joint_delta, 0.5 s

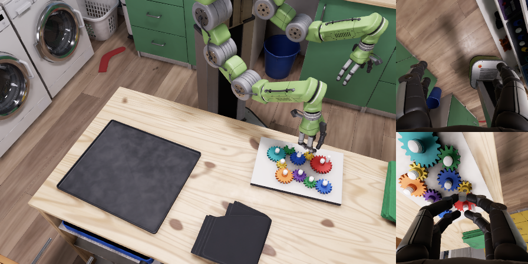R joints -13 15 32 78 122 144 35, 593 -84 101, 24 4 -97, -18 98 0, 12, tips 18 -13 147, 18 16 147, -18 11 145, -18 -10 146. L joints 26 -35 89 63 71 -161 136, 398 351 97, 0 0 -100, 0 -100 0, 126, tips 18 74 147, 18 -74 147, -18 -74 147, -18 74 147. Torso joints 641. Base. Camera 1037 -808 1148, -55 30 -78, 52 85 -4

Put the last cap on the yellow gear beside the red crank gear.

R491528446492559425536488t500502499i500498499m500500500r500500500 L500500500499501500500500 B500500500
